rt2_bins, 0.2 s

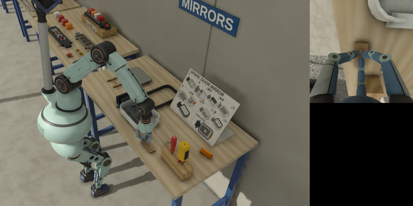R 179 -493 46, 0 0 -100, 87 -50 0, 10, tips 0 -16 145, 10 6 144, -10 6 144. Base. Camera -457 -1350 1241, 48 59 -65, 79 -61 2

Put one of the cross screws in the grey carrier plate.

0 129 128 123 128 128 128 211 128 128 128 128 128 128 128 128 128 128 128 128
